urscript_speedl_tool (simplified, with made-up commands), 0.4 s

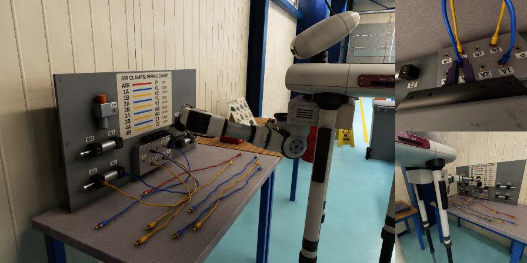R -144 435 1411, -43 87 23, -48 -1 -88, 13. Base. Camera 1443, 0 24 97, 100 -1 0

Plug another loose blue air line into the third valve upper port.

speedl(in_tool([-0.038, 0.000, 0.022, 0.01, -0.03, 0.00]), a=5)
rq_move(255)
set_base([0.000, 0.000, 0.000])
